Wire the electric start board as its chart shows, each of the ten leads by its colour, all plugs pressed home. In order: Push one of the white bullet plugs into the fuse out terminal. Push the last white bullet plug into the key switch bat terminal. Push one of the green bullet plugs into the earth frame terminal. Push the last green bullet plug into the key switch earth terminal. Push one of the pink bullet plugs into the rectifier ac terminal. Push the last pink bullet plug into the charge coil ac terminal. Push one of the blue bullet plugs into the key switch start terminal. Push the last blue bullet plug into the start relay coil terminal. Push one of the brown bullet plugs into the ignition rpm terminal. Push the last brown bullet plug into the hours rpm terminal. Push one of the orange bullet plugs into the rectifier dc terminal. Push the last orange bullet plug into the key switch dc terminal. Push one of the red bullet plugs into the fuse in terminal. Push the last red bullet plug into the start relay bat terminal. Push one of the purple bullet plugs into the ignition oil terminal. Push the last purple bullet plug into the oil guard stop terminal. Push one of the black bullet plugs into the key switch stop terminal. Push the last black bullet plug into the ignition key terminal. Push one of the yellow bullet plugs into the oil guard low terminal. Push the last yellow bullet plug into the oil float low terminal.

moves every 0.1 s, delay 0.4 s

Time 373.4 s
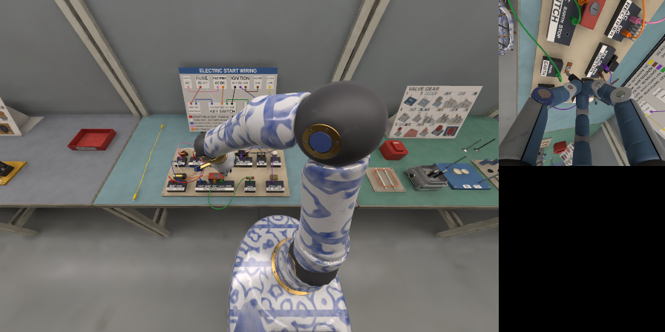C555 R473643349510590543514456589000t500493648i506504645m493505645e518533295 E500555

R500507500
hold
R500500500
hold
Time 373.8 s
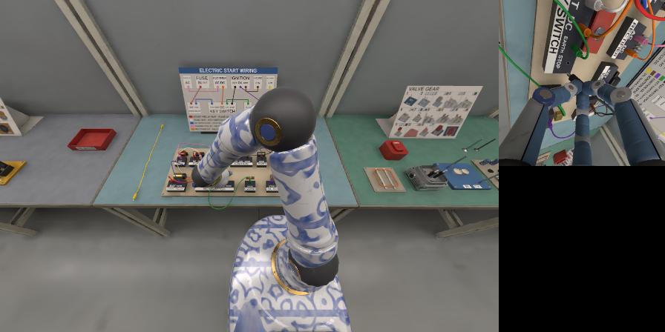C555 R469659348509586551514448585000t500493648i506505645m493505645e509539303 E500555

hold
R499505501503501500500
R499510503506501499500
R498513503508500498500
R499513504508500499500
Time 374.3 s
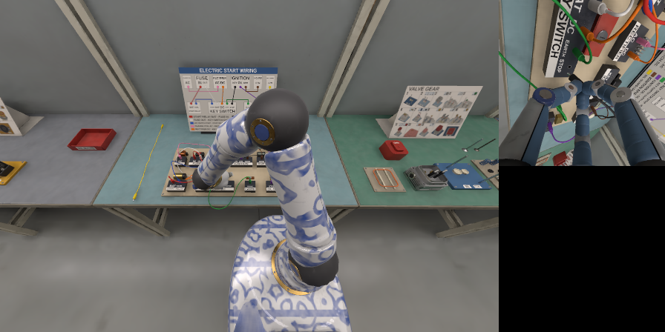C555 R469659348509586551514448584000t500493648i506505645m493505645e509539303 E500555

R500509503505500500500
R502506503
R504504503
R505504503
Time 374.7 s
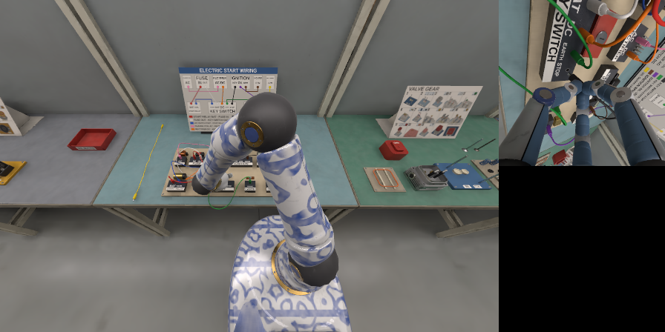C555 R468664349510581558514441580000t500493648i506505645m493505645e502544305 E500555

R504504503
R504504503
R504504504
R505504503
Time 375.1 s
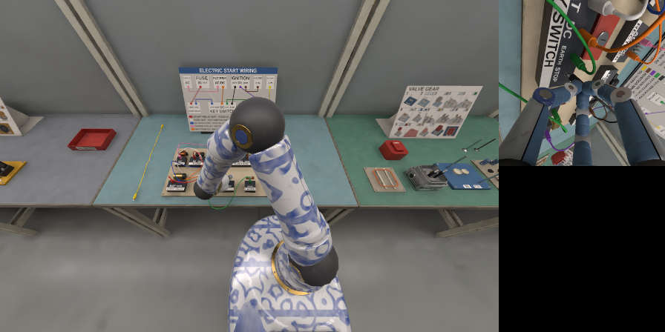C555 R469666351510579560514439578000t500493648i506505645m493505645e501545307 E500555

R503503499497500500500
R501501495494500501500t500499499
R500501493492500501500t500498498
R500501493492500501500t500499499
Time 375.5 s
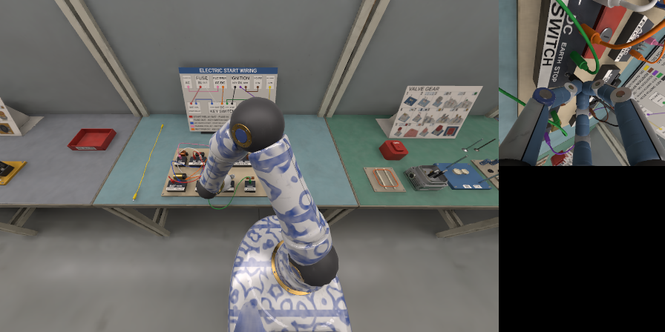C555 R471668352510579560514439578000t500493648i506505645m493505645e501546308 E500555

R499501495
R499501498497500501500
hold
hold
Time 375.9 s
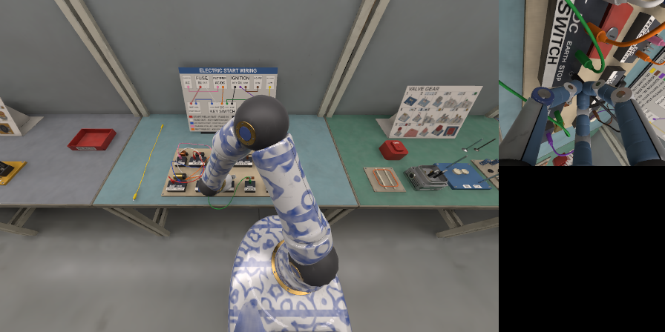C555 R471668350509584553515446583002t500491646i506506646m492506645e504544308 E500555

hold
hold
hold
hold
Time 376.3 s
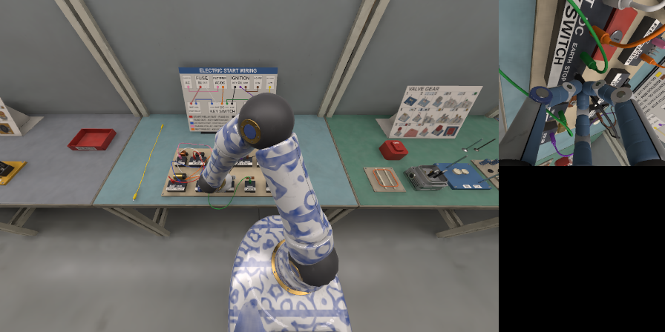C555 R471668350509586551515448584001t500492646i506505646m492506645e505544308 E500555

hold
R501504499
R501507499
R501508499
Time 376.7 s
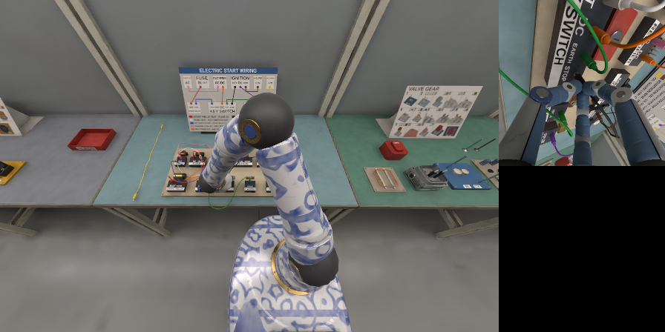C555 R471668350509586551515448584001t500492646i506505645m492506645e505544308 E500555

R500509499
R500509498
R500508499
hold
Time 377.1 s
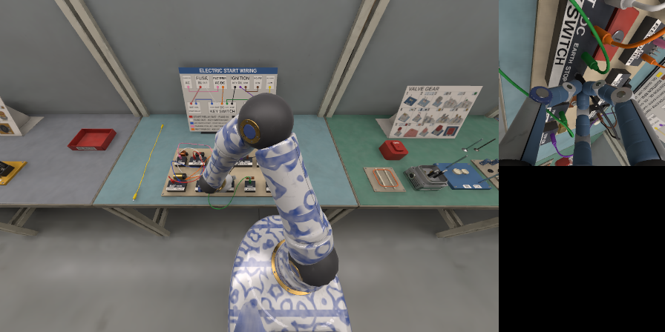C555 R471669350509585551515448584002t500492646i506506645m492507645e504545309 E500555

Ri488493493
R501502500
R501499501
R501496502i488494493
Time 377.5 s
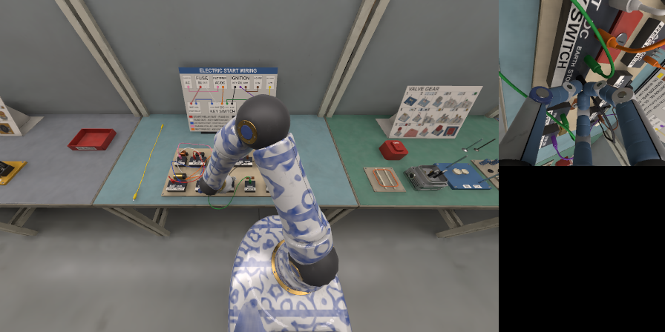C555 R471671349509585552515448584003t500492646i506508645m492508645e503545309 E500555

R501494501
R500494500500500500500
hold
R500499500i489496493m513497492
